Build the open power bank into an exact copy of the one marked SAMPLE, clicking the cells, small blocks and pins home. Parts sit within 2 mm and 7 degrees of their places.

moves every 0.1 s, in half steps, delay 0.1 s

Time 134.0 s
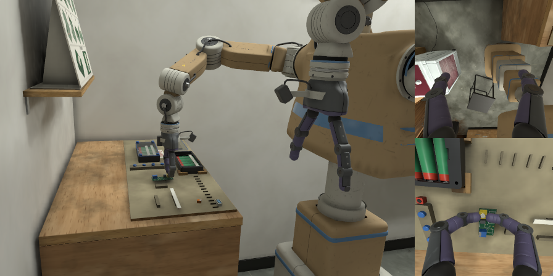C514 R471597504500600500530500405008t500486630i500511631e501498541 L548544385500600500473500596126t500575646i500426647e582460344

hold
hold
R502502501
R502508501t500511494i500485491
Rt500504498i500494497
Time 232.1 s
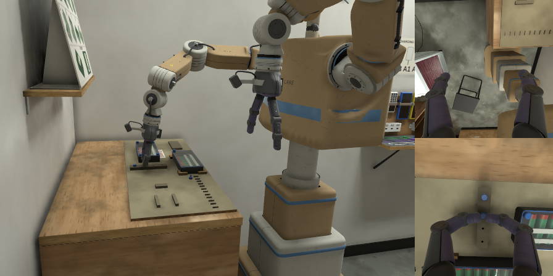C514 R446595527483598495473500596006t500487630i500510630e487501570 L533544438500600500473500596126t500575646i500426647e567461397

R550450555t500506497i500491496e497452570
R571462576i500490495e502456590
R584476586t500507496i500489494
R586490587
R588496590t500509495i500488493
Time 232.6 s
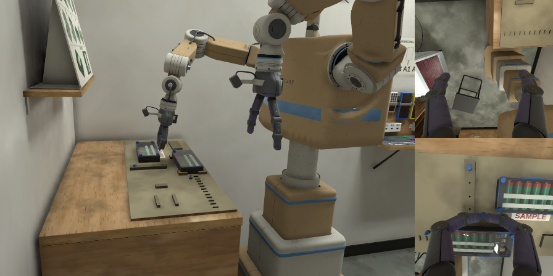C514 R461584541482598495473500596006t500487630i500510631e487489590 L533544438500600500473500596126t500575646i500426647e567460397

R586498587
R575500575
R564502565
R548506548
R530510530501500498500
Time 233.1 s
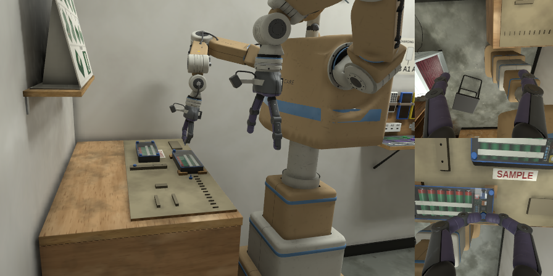C514 R481584563482598495473500596006t500488630i500510631e493489613 L533544438500600500473500596126t500575646i500426647e567460397

R517512514
R507512504e498506499
R502510501e496500493
R502506501e497502495
hold
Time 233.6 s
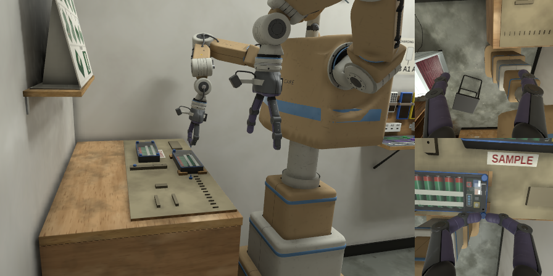C514 R485588567483598495473500596006t500488630i500510631e494491616 L533544438500600500473500596126t500575646i500426647e567460397

hold
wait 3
R501496498
hold
R502498499
hold
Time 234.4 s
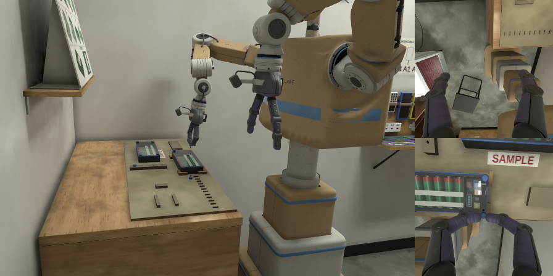C514 R485588566483598495473500596006t500488630i500510631e494491615 L533544438500600500473500596126t500575646i500426647e567460397

hold
R500504500
R498510499
R498510499
R501508498
R502508499
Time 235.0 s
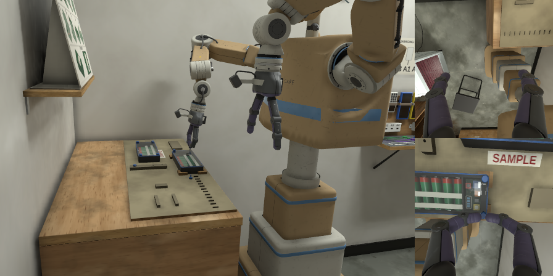C514 R484590566483598495473500596006t500488630i500510631e493493615 L533544438500600500473500596126t500575646i500426647e567460397

R502506501
R502504501
hold
hold
hold
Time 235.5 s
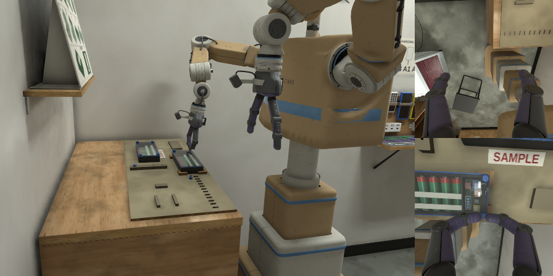C514 R484592566483598495473500596006t500488630i500510631e493494615 L533544438500600500473500596126t500575646i500426647e567460397

R502508501t500510493i500485491
R502512501t500515489i500478485
R502516501t500517488i500476483
R502518501
R502516501
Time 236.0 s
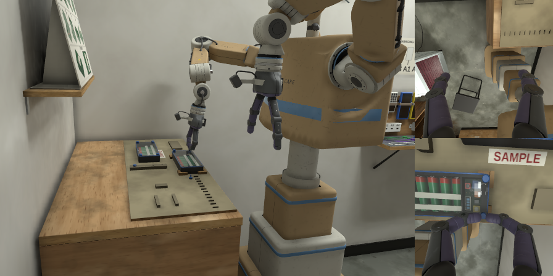C514 R484593566483598495473500596006t500488630i500511630e493495614 L533544438500600500473500596126t500575646i500426647e567460397

Rt500516490i500475483
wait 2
Rt500508496i500486493
Rt500501500i500499500
R502510501t500498500i500501500
Rt500496500i500503501
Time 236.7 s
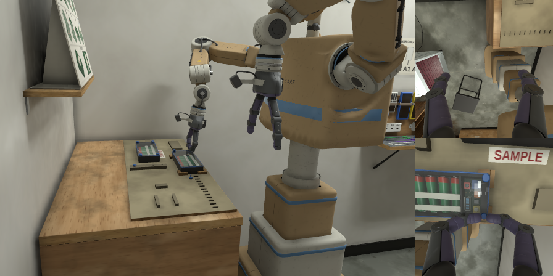C514 R484594566483598495473500596007t500488628i500512629e493495614 L533544438500600500473500596126t500575646i500426647e567460397

hold
Rt500497501
R504498501t500497502i500504502
R504488501t500497503i500504503
R494476492t500496502i500504502
R477466478t500499501
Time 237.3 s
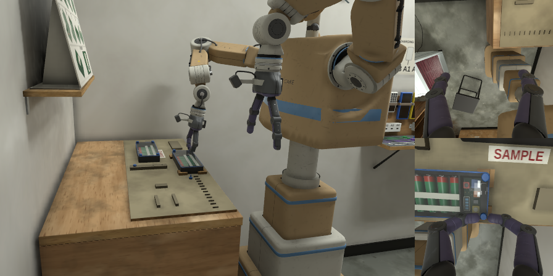C514 R484594566483598495473500596014t500484629i500515630e493495615 L533544438500600500473500596126t500575646i500426647e567460397

R454470459i500501500
R433482438
R421492424
R416496420e478498408
R417496422e483504405
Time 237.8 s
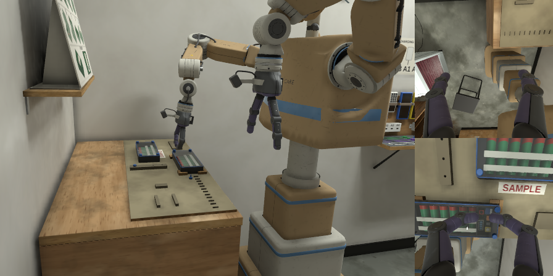C514 R470589553484599495473500596017t500483630i500516631e489492602 L533544438500600500473500596126t500575646i500426647e567460397

R417496424
R420498425
R422498428
R433498440
R446502452
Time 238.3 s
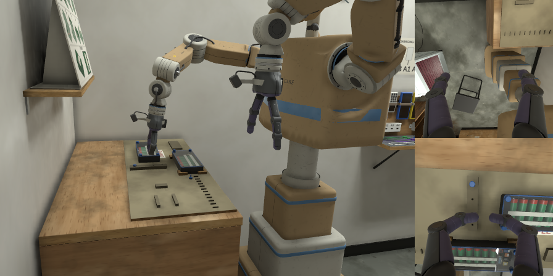C514 R448589533484599495473500596017t500483630i500516631e486495577 L533544438500600500473500596126t500575646i500426647e567460397

R464506468
R482512484
R493514496
R499512502
R501506502
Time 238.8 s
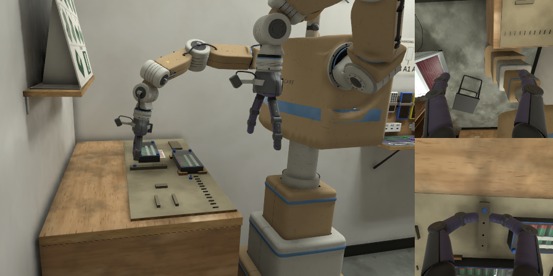C514 R439591524484599495473500596017t500483630i500516631e489501562 L533544438500600500473500596126t500575646i500426647e567460397

hold
hold
R503498503
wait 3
R505498506
hold
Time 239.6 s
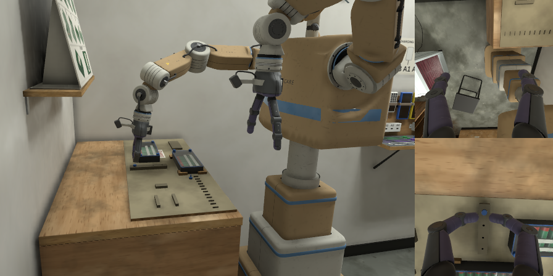C514 R438592524483598495473500596017t500483630i500516631e489502562 L533544438500600500473500596126t500575646i500426647e567460397

hold
hold
R503504503
R501512502
R501516502
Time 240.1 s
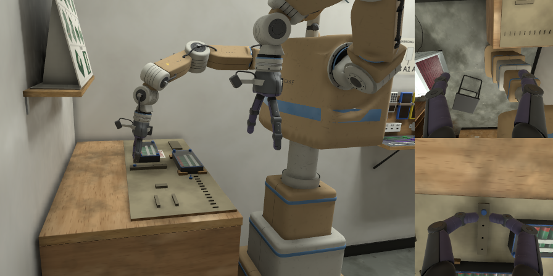C514 R439594525483598495473500596017t500483630i500516631e489502562 L533544438500600500473500596126t500575646i500426647e567460397

R503514503
R505510504
R503508503t500505500i500495500
hold
Rt500505500i500495500
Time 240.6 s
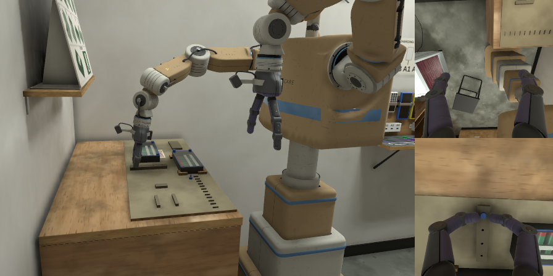C514 R438597525483598495473500596013t500485630i500515631e489505561 L533544438500600500473500596126t500575646i500426647e567460397

Rt500503500i500495500
Rt500498500i500499500
Rt500501498i500495497
hold
R505492504t500503498i500495497
R505486504t500503499
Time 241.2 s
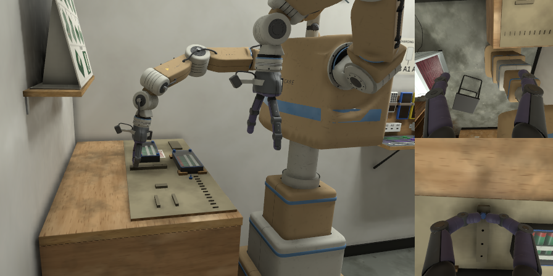C514 R438597525483598495473500596006t500487629i500510630e489505561 L533544438500600500473500596126t500575646i500426647e567460397

R503478503t500504499i500495498
R503476503t500504498i500494497
R505474504t500505497i500493496
R511472504t500505497i500491496
R533466502t500506497i500490495
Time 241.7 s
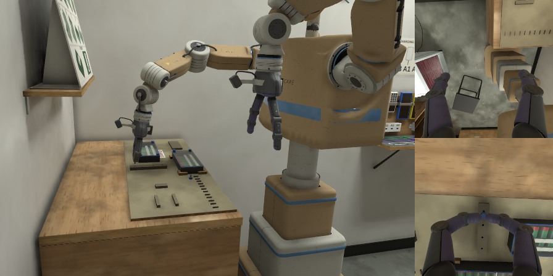C514 R439592525483598495473500596006t500488630i500511630e489502562 L533544438500600500473500596126t500575646i500426647e567460397

R558464501
R587468502t500507496i500489494
R611476500t500508495i500488493
R620486499
R624492498
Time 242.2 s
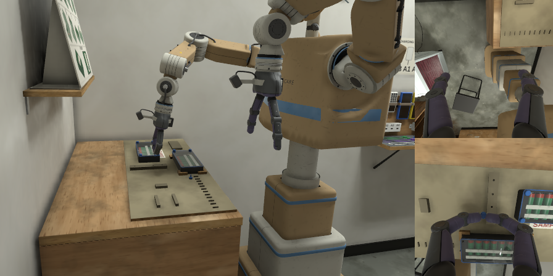C514 R459584524482598495473500596006t500488630i500510631e487493573 L533544438500600500473500596126t500575646i500426647e567460397

R625496496
R620498497e505494476
R611502499
R592502499e510490461
R567506500e512486462
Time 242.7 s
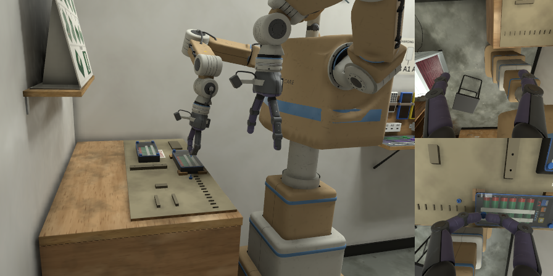C514 R490584523482598494473501596006t500488630i500510631e488491572 L533544438500600500473500596126t500575646i500426647e567460397

R542510500
R522512503
R510512503
R503510503501500498500
R501506502
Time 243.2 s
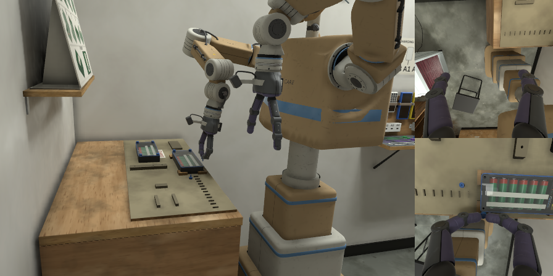C514 R498587523483598495473500596006t500488630i500510631e489490566 L533544438500600500473500596126t500575646i500426647e567460397

hold
hold
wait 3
R500498500
hold
hold
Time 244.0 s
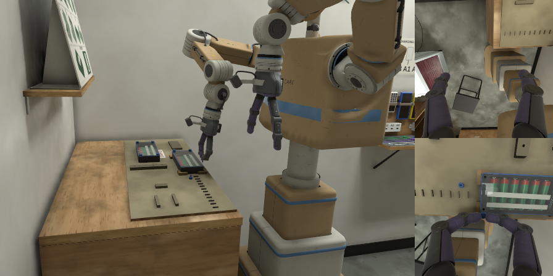C514 R498588523484599495473500596006t500488630i500510631e489491566 L533544438500600500473500596126t500575646i500426647e567460397

R501498502
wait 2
R498504501
R496510501499500502500
R498512501
R501510502
R501508502
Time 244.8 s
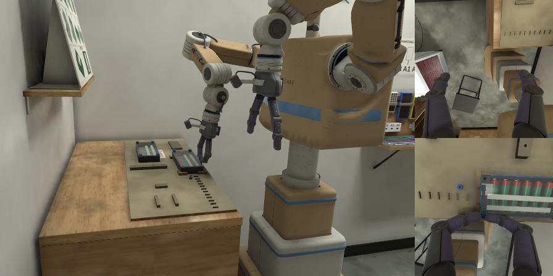C514 R497591522483598495473500596006t500488630i500510631e489493566 L533544438500600500473500596126t500575646i500426647e567460397

R501506502
R501504502
hold
hold
R501506502t500513492i500482489
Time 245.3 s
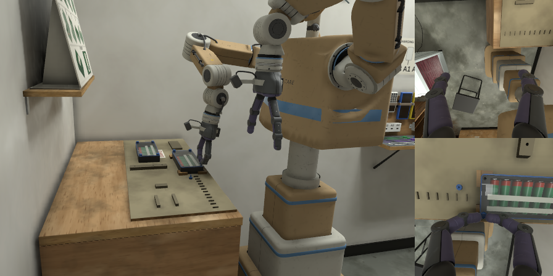C514 R497592522483598495473500596006t500488630i500510630e489494565 L533544438500600500473500596126t500575646i500426647e567460397

R501512502t500516489i500477484
R503518503i500476483
R503520503t500516489
hold
hold
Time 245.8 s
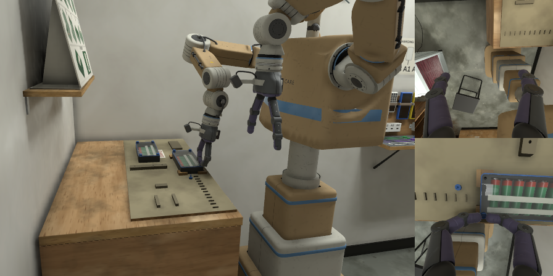C514 R496593522483598495473500596006t500488629i500511630e489495565 L533544438500600500473500596126t500575646i500426647e567460397

Rt500509495i500486492
Rt500500501i500499500
Rt500498500i500502500
Rt500495501i500504501
Rt500496501
hold
R503498503
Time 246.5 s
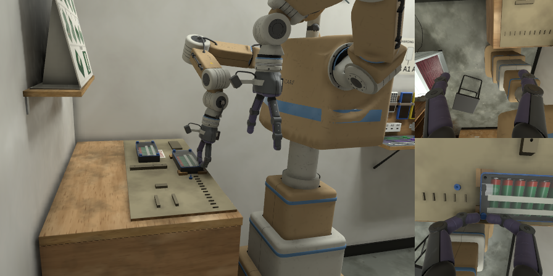C514 R497594522483598495473500596009t500486629i500512628e488496565 L533544438500600500473500596126t500575646i500426647e567461397

R503486503i500505503
R501476504498508499500i500505503
R499472510495524496500
R496476520492540493500t500499500i500501500
R492482533488556492500
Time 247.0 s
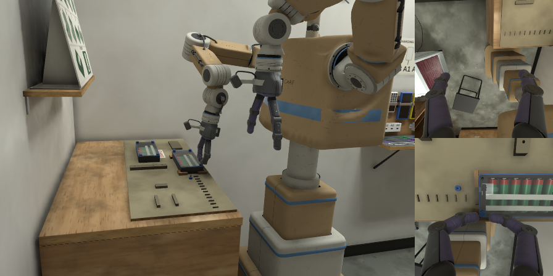C514 R496591523484599495481502598016t500484630i500516631e488494567 L533544438500600500473500596126t500575646i500426647e567460397

R488488540486564491500
R489492543486566490500
R489496543487566488500e497500566
R489498543487568488500e500506563
R488496540489566488500e502510563
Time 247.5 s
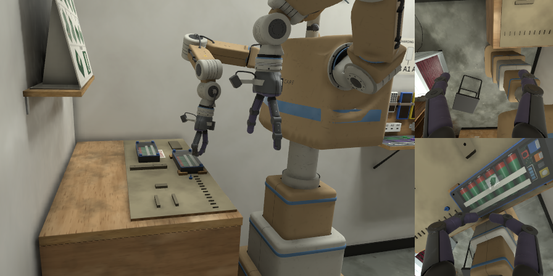C514 R493588533489599491538513591017t500483630i500517631e486494583 L533544438500600500473500596126t500575646i500426647e567461397

R487498542490566486500e505510564
R489500543490566486500
R489496543491568487500
R489496543492568485500
R489498543492566485500
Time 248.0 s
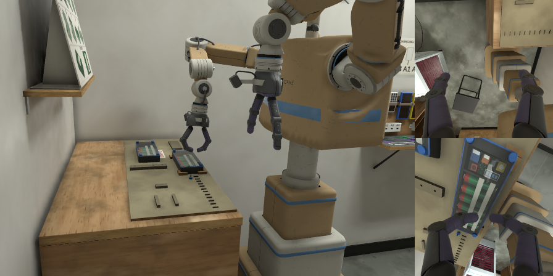C514 R490588544493599487586513550017t500483630i500517631e488496601 L533544438500600500473500596126t500575646i500426647e567461397

R488498538494560486500
R492498533496552486500
R495498524497538491500
R497498516498528493500
R497498510499516496500
